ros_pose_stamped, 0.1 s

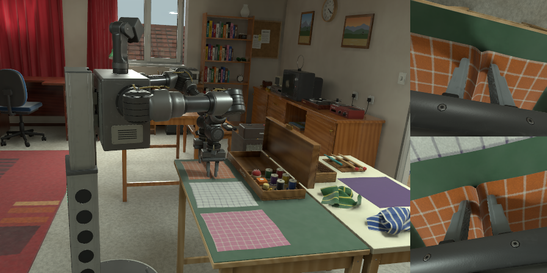R 474 -7 13, 0 0 -100, -99 17 0, 26. L 506 185 13, 0 0 -100, 99 -17 0, 29. Base. Camera -172 -1456 642, 37 89 -27, 93 -37 5
right_pose: {position: {x: 0.4742, y: -0.0066, z: 0.0131}, orientation: {x: -0.645, y: 0.764, z: 0.000, w: 0.002}}
right_gripper: {position: 0.0265}
left_pose: {position: {x: 0.5058, y: 0.1853, z: 0.0131}, orientation: {x: -0.764, y: -0.645, z: -0.001, w: 0.000}}
left_gripper: {position: 0.0286}
base: {forward: 0.0000, left: 0.0000, turn_left: 0.000}

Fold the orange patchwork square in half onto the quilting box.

right_pose: {position: {x: 0.4744, y: -0.0065, z: 0.0110}, orientation: {x: -0.645, y: 0.764, z: 0.001, w: 0.000}}
right_gripper: {position: 0.0162}
left_pose: {position: {x: 0.5061, y: 0.1854, z: 0.0109}, orientation: {x: -0.764, y: -0.645, z: 0.000, w: 0.001}}
left_gripper: {position: 0.0192}
